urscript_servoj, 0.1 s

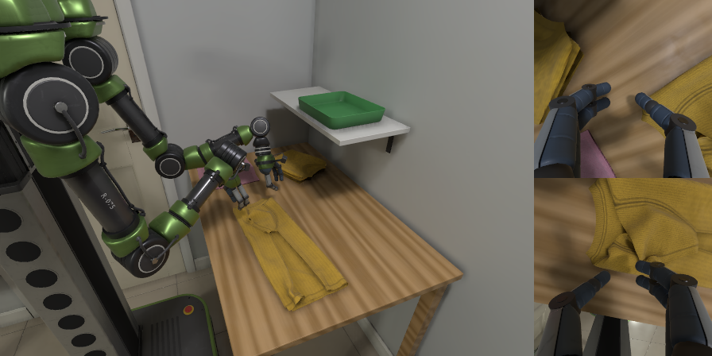R joints -33 3 112 34 -94 108, 424 61 860, 20 2 -98, 34 -94 5, 34, tips 0 -26 145, 12 25 147, -12 25 147. L joints -4 17 93 29 -109 60, 605 144 848, 39 5 -92, -56 -78 -28, 34, tips 0 26 146, 12 -25 147, -12 -25 146. Torso joints 600. Base. Camera 269 -746 1457, 27 81 -52, 94 -33 -3
servoj([-0.5799, 0.0541, 1.9613, 0.5896, -1.6490, 1.8810]) # right
rq_move(185) # right
set_thumb([0.000, -0.026, 0.145]) # right
set_index([0.012, 0.025, 0.147]) # right
set_middle([-0.012, 0.025, 0.147]) # right
servoj([-0.0722, 0.2885, 1.6305, 0.5125, -1.9089, 1.0521]) # left
rq_move(187) # left
set_thumb([0.000, 0.026, 0.146]) # left
set_index([0.012, -0.025, 0.147]) # left
set_middle([-0.012, -0.025, 0.146]) # left
set_torso([0.600])
set_base([0.000, 0.000, 0.0000])

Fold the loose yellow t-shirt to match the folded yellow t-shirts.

servoj([-0.6251, 0.1115, 1.8629, 0.6053, -1.6811, 1.8235]) # right
set_middle([-0.012, 0.025, 0.146]) # right
servoj([-0.0512, 0.3120, 1.5774, 0.6547, -1.8622, 1.4018]) # left
rq_move(186) # left
set_middle([-0.012, -0.025, 0.147]) # left
